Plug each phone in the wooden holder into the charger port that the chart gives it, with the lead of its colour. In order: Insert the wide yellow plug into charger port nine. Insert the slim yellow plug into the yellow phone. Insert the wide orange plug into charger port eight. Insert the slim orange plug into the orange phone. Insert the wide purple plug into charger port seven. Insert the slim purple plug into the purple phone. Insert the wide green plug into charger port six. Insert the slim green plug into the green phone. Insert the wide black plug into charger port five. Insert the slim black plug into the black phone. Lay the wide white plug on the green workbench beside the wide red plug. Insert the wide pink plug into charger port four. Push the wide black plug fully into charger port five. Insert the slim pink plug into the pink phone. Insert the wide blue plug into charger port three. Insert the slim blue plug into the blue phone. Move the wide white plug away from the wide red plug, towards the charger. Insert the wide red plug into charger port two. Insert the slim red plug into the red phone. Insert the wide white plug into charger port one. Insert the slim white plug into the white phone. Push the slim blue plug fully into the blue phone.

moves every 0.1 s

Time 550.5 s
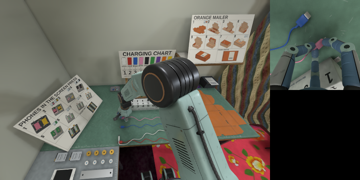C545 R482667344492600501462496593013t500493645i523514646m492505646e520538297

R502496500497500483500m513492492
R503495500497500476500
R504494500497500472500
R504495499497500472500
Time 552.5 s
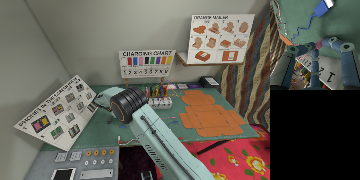C545 R489665343570571490477535591013t500492646i523513646m491505646e495568302

R495504500500500501500t500509496i490494496m512493493
R494504501500500504500t500510495i488493495m514493492
R495504501501500511500
R499505500502500518500t500510495m514493492
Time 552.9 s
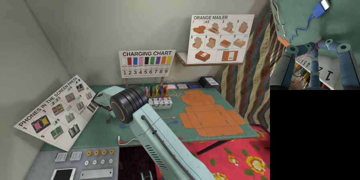C545 R487665343565575491475533591006t500493645i514508643m491504646e496565302

R501505500503500524500t500510495
R502505500503500526500
R502506500503500527500
R503507501503500526500
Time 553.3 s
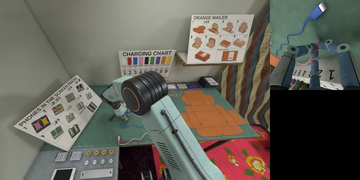C545 R486665343534594495465518592001t500497643i514509643m494503645e508548299

R504506502503500521500t500506498
R503505502502500511500
hold
R501502500500500501500t500507497
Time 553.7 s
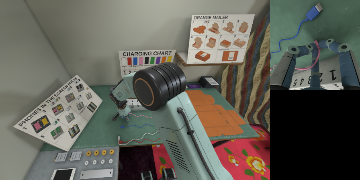C545 R487666343516599498463508592004t500496644i516509643m494505646e515542298

R501502500m512492492
hold
Ri494496497
R501500500
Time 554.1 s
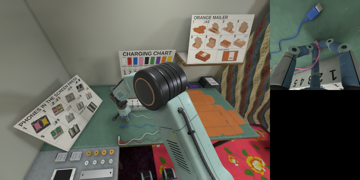C545 R487666343515599498463508592004t500497644i516510644m494505646e515542298

R501498500
R500497500m513491492
R500496500
Ri493496497
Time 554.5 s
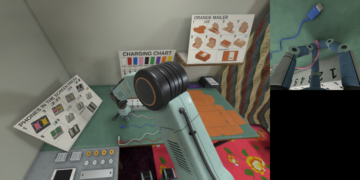C545 R487665343515599498463508592004t500496645i516509644m494505646e516541297

Rt500508496
hold
hold
R504501499501500510500
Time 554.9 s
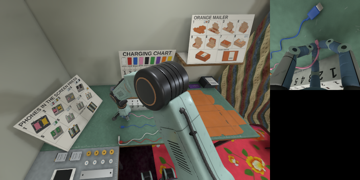C545 R487664343515599498463508592004t500497645i516510644m494505646e516541297

R507502498502500519500
R510501498503500523500
R509501499503500521500
R507502501503500514500
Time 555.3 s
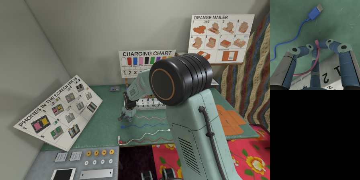C545 R489665342486599502463493592004t500497645i516510644m494505646e526535296

R503504501
R500505500
R500505499i493495497
R500506499
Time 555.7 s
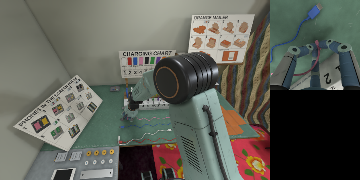C545 R490666343481598503463490592004t500497645i516510643m494505646e528535296

R500506500
hold
hold
hold
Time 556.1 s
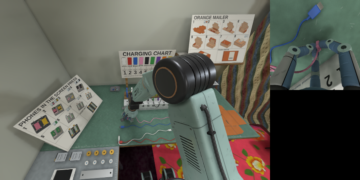C545 R490668343481598503463490592004t500497645i516509644m494505646e527535297

Rt500507497i495497498m512492493
Rt500505498i497498499m510493494
R500500500t500506497i496498498
R500497500t500507496i495497498m512492492
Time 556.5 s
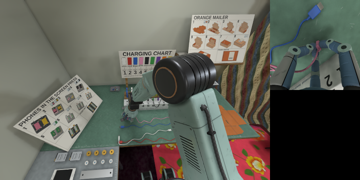C545 R490668342481598503463490592004t500496645i516509644m493505647e527535297

R499493500t500506497i496497498m511492493
R500493500m510493494
R500496500
hold
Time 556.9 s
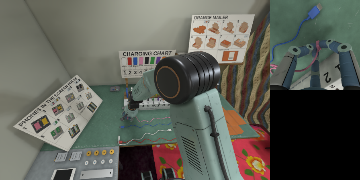C545 R490665342481598503463490592004t500496645i516509644m493505647e528534296

hold
hold
R500497500t500511494i490494495m516489489
R501493500t500517490i482490490m524485482
R503483500500499498500t500517489m524485481
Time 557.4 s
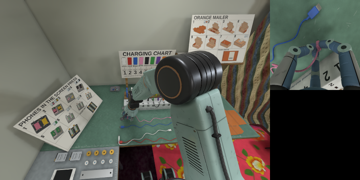C545 R490664342481598503463490592004t500497645i516509644m494505647e528533295

R508473500499497497500i482489490m524484481
R522465501499495495500
R537461503499494493500t500518488i481488488m525483479
R544461506499493492500t500520486i478487486m528481476
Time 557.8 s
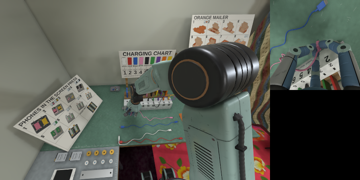C545 R497652343486599502458493590002t500498645i515509644m494506647e534526287

R544463512499492491500t500522484i475485483m530480472
R537469528499493491500t500523483i474485481m531479470
R527478543499494491500
R518486554498494492500
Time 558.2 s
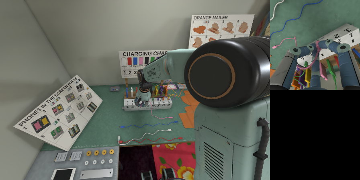C545 R514637352498600500448499585002t500498645i515509644m495506647e539524287

R511494556499495494500
R507507545
R504518529
R502521515
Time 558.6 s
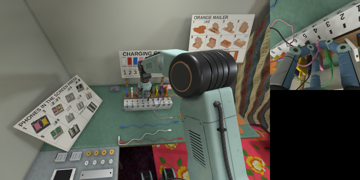C545 R519638373504600498443505582002t500498645i515509643m495506647e537535300

R500518505
R500510500t500521485i477486484m529481474
R500504499500500500500t500516489i483490490m523484481
hold
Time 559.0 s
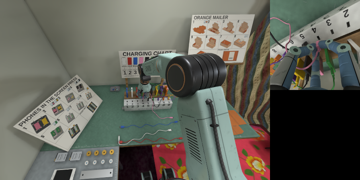C545 R519643374505600498443504582002t500498645i515509644m495506647e537538302

hold
R499506500500504498500
R499511499500507497500
R499510499500505498500
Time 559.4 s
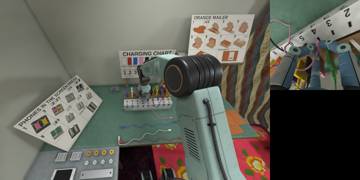C545 R519645374506600498447505584002t500497645i515509644m495506647e536539304

R500506500
R500504500
R500504500
R500504500
